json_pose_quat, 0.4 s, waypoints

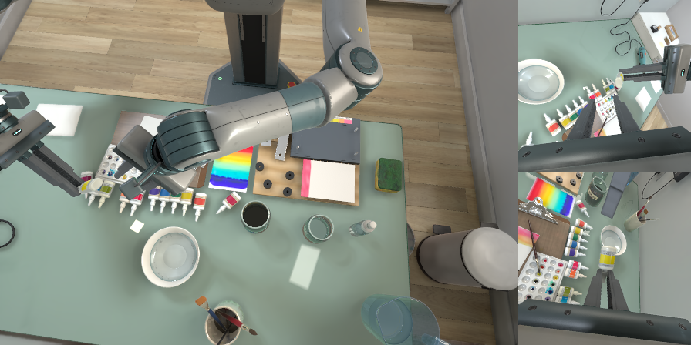R 755 -284 195, 41 48 -77, 89 -4 45, 11. L 732 -149 230, 8 -66 -75, -38 -71 59, 40. Base. Camera 863 145 770, -31 -5 -95, -12 99 -1
{"right": {"position": [0.755, -0.284, 0.195], "rotation": [0.014, -0.636, -0.694, -0.336], "gripper": 0.011}, "left": {"position": [0.732, -0.149, 0.230], "rotation": [0.340, 0.919, -0.167, 0.105], "gripper": 0.040}, "base": [0.000, 0.000, 0.000]}

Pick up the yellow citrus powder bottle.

{"right": {"position": [0.755, -0.283, 0.205], "rotation": [0.037, -0.666, -0.651, -0.361], "gripper": 0.000}, "left": {"position": [0.748, -0.211, 0.244], "rotation": [0.459, 0.859, -0.169, 0.153]}}
